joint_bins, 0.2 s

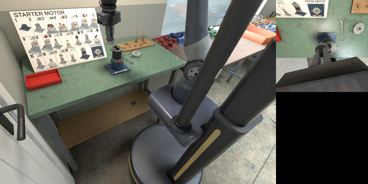R joints -31 28 75 0 77 13, 461 245 1043, 0 0 -100, 32 -95 0, 11. Torso joints 481. Base. Camera -227 519 1353, 59 -43 -69, -51 -85 9

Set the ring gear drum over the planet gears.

135 119 141 129 126 128 17 128 128 128 128
